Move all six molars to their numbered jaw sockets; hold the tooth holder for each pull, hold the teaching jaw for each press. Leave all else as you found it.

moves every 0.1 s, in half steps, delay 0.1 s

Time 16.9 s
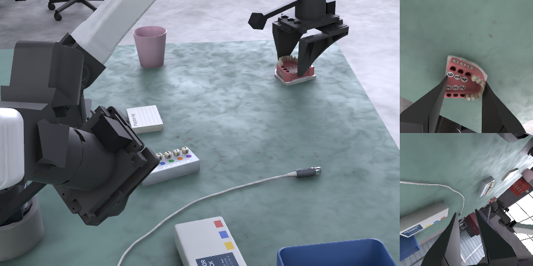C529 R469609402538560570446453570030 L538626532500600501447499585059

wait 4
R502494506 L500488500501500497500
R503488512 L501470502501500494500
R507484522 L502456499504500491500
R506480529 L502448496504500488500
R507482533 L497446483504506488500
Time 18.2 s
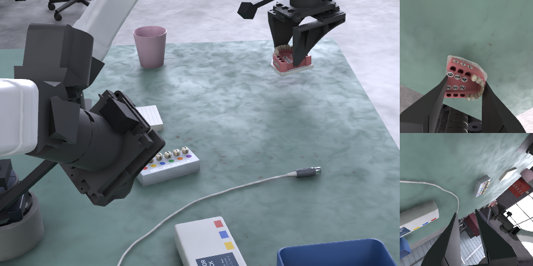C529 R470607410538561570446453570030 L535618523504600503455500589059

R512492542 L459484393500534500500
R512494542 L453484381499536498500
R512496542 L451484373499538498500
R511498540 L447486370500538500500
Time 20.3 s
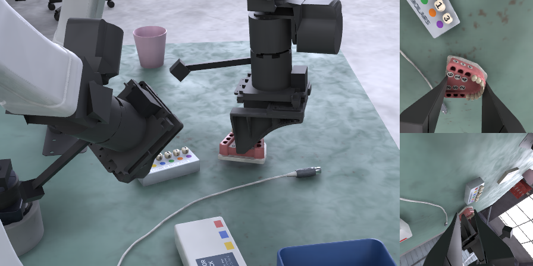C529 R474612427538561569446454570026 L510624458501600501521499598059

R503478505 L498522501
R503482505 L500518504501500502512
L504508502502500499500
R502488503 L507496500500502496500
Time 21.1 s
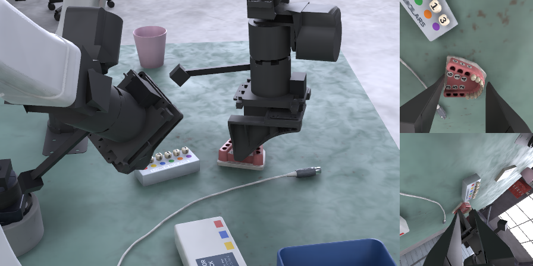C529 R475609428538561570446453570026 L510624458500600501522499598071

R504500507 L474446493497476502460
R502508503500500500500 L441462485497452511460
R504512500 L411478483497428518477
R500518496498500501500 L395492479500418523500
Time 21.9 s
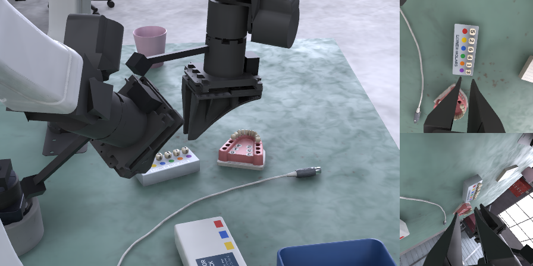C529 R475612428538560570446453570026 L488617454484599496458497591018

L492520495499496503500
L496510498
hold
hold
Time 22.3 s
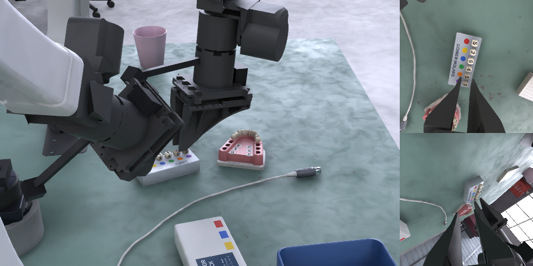C529 R475612428538560570446453570026 L486621453483598495452496587018

R507506515501502502500 L492504498500500504500
R513504532505502504500 L488504496500500507500
R520506547506502506500 L485504495
R527502554509504506500 L485504495500502507500
R527502554508504505500 L487504499
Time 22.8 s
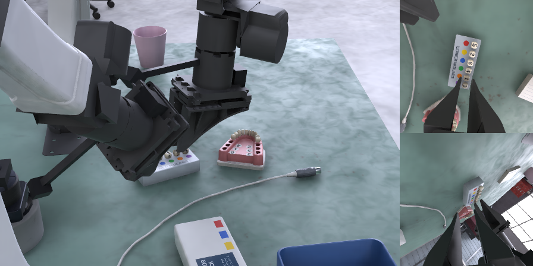C529 R477614432538561570448452570026 L485621453481598495452495587018

R522500546508504505500
R512498530
R507498515
hold
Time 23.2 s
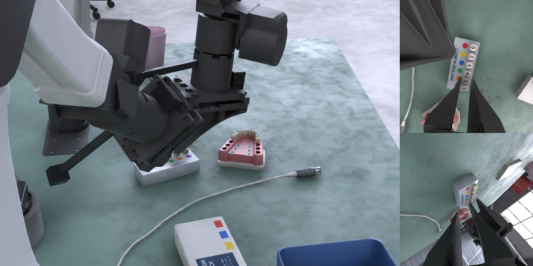C529 R480615440538560571450448570026 L484621453480598496452494588018

hold
L494508499
L494512499
L494514499
L496512498
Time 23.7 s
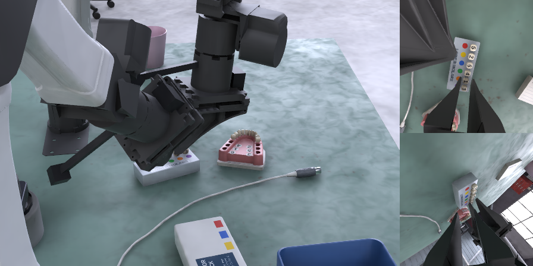C529 R480615440538560571450448570026 L484622453480598496452494588018

hold
L496506498498500501500
hold
L494504499498502501482
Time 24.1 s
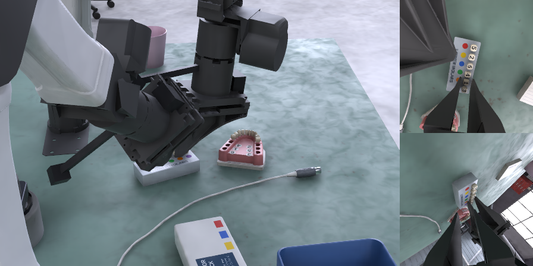C529 R480615440538560571450448570026 L484623452480598495452494588018

hold
hold
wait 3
R505512511502502499500
R507526515500504500500
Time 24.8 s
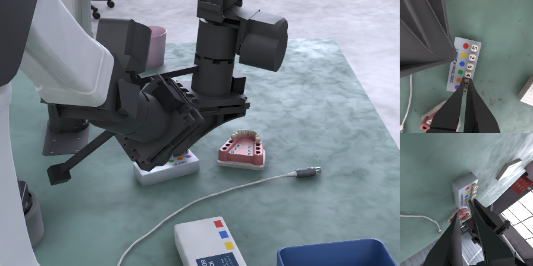C529 R480615440538560571450448570026 L484623452480598495452495588008

R514536515499504498500
R516536514
R511528514
R508526509498500501497
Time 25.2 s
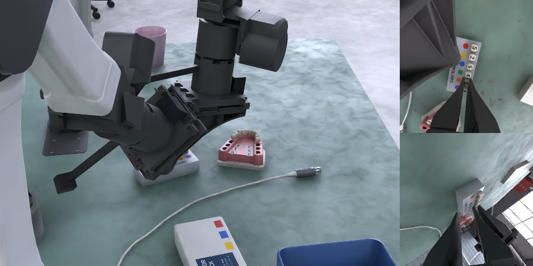C529 R481621442539560570451449571026 L484623452480598495452495588008

R502536492489500502496
R495550473481500503500
R490572450468498506497 L498502497
R485592431458498508500 L501502494500504500500
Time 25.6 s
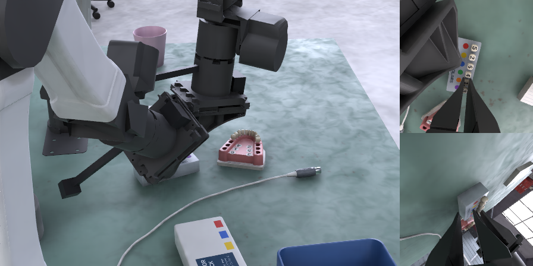C529 R482624443539560570451449571022 L484623452480598495452495588008

R480598427455498507497
R482598426 L501500494
R482610412449500509497 L501494494498502501500
R480622397443498510500 L500486493497502502500
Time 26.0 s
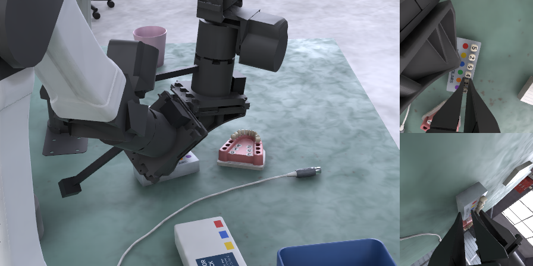C529 R481623444539559570451449570017 L484623452480598496453494588008

R477636380434498511500 L499482491496502500500
R472646369428496512500 L498482489
R471646367 L498480489
R471646367429496514500 L498476489
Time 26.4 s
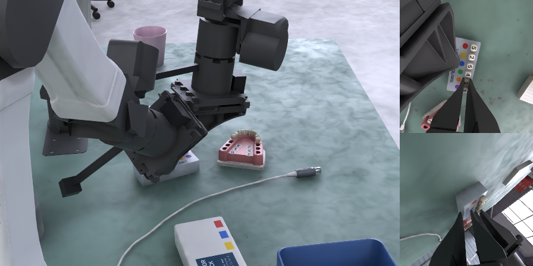C529 R482624443539560570451450571015 L484622452479598496454494588008

L499474491493500500500
R470642370 L499476491
R475628386436498512500 L502478492494500499500
R480612404447498510500 L502478492496500498500
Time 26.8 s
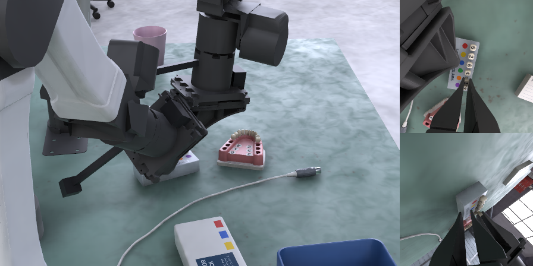C529 R482624443539560570451450571015 L484620453480598496454494589008

R482602415451498509500 L503476493
R483596421455498507500 L502474496
R484594422 L502478496497500499500
L501486494
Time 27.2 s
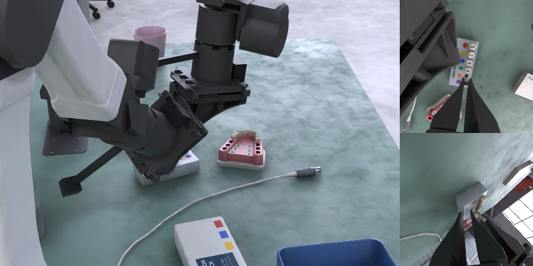C529 R482623444539560570451449570015 L485617453480598496454494588008

hold
hold
R486566445468498506511 L490460511498514497500
R490538466481500503500 L480430524497528492500
R497510481489500502500 L479418527491544482500
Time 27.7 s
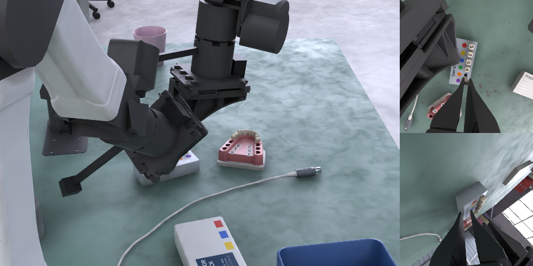C529 R482623444539560570451449570019 L484615453479598497457494590008

R503480493500500500500 L484432524487554475500
R494456487502500499500 L492448517488568474500
R493440474502498499500 L500462514492576476500
R508446460497482502500 L507474512500584481500
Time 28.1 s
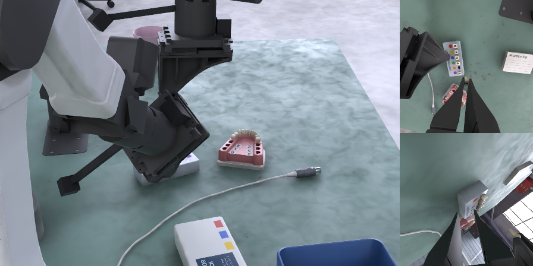C529 R481621442539560570451449571026 L481602458492600495489504599008

R523468455493458507500 L514482510505590485500
R554492473490436514500 L520488506509594485500
R576496504497422518500 L528492504510598486500
R599492537516416521500 L528496504514600491500
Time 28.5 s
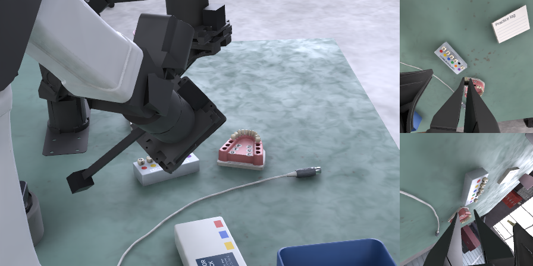C529 R486615435518565574438450560026 L483599460501600498547501588008

R606494544532424520500 L530498502517598497500
R596498539538440519500 L530502502518596503500
R571504531535460514500 L532506501518592505500
R544508522521480511500 L534514498518586510500
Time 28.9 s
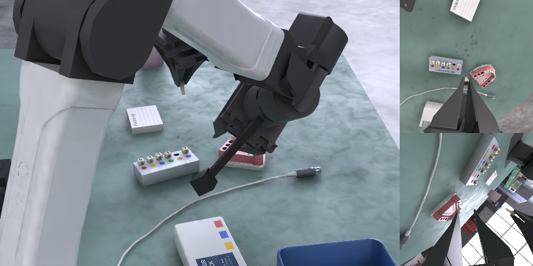C529 R504612444470550581424436512026 L488599461505600506592493539008

R524510520507492507500 L536522494517582513500
R519508526 L541538493516572514500
R526506541 L546554495512562511500
R535504563 L551574491508550509500
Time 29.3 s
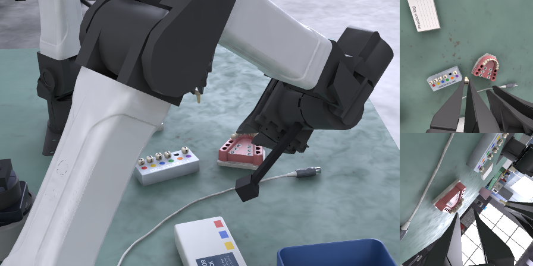C529 R510613449461541582427432499026 L495603460503599515599499485008

R538504575498500501500 L552582489506538506500
R525506555 L536558494504522502500
R508508524 L514528500
hold
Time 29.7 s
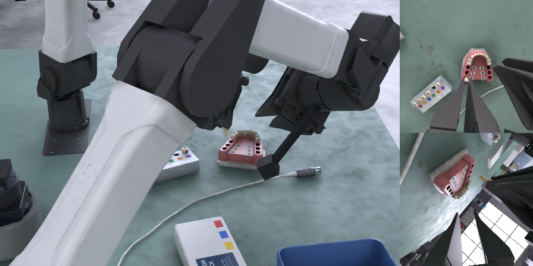C529 R517612460461541583426433499026 L504615458504598517591504459008

hold
R494526502499498503500 L500504504501500502500
R488544500500498504500 L501504502498500501500
R485552498 L501506502
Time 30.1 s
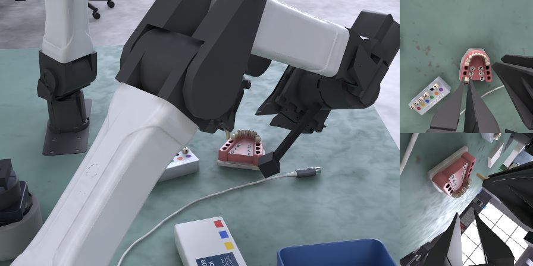C529 R517612461461541582427432499026 L504616458504598517591503459008

R486550497 L499506503
R490542499 L499506506498500501500
R489540497496498505497 L497506507
R484562486486500509496 L499506506497500499500
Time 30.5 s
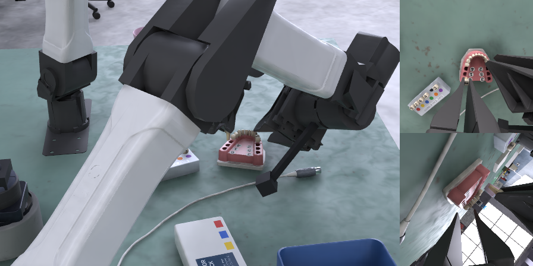C529 R517620461461540583427432498026 L504616458504599516591503458008

R479584478478502509500 L498504504
R478586476475504509497 L499504503497500499500
R477584474 L499504503
R480584475475504509497
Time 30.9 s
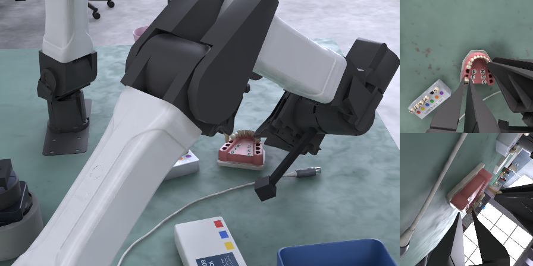C529 R516622461460540582427431498019 L504618459504599516591503458008

R482578476 L499502503
R482580476
R482580476
hold
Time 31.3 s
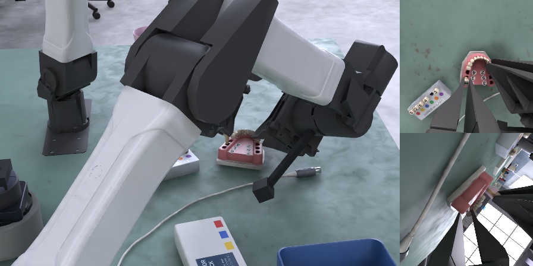C529 R515622461459540582428431498018 L504618459503599516591503459008

R482580476475504509496
R482580476475504509509
R481582474474506507497
hold
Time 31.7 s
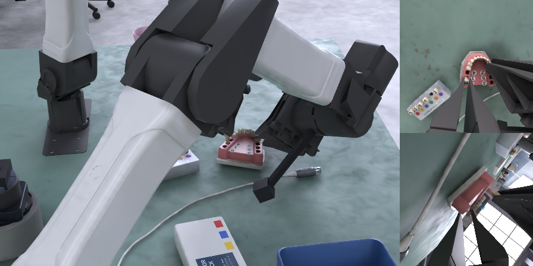C529 R515622461459540582428431497018 L504618459504599516591503459008

hold
R481572477475504509500 L500500500495498508500
R479564478478504509500 L502502499494498513500
R479572473475504509500 L502508499496498512500
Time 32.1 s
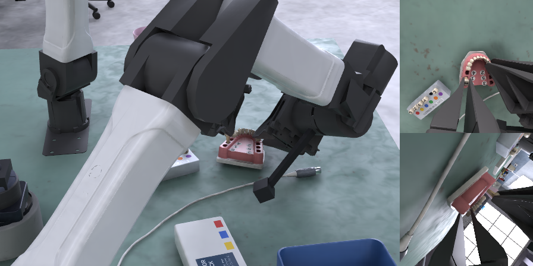C529 R515622461459539583427432497016 L504618459502599514591504459008

R476582470472506508496 L497518499500498507500
R476582470470506509509
L497514502500500504500
hold
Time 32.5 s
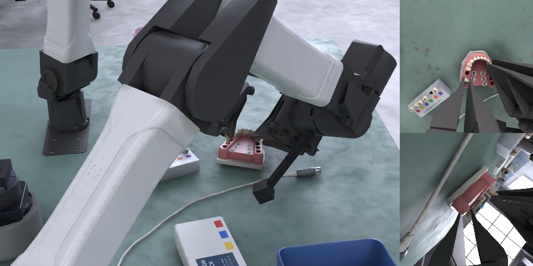C529 R515622461460539583426432496016 L504619459499599513591507460008

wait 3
L497516502502498503500
L496518500
R476582470 L493526500
R476582470470506512509 L490534499500498504500
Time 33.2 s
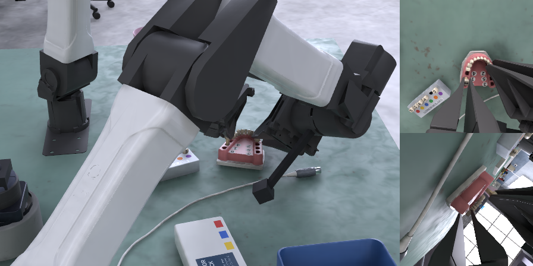C529 R515622461460539583427432496017 L504620459498599513591507460008

L485542495498496508500
L480548494497498514500
L479550492
L480544491497500514500
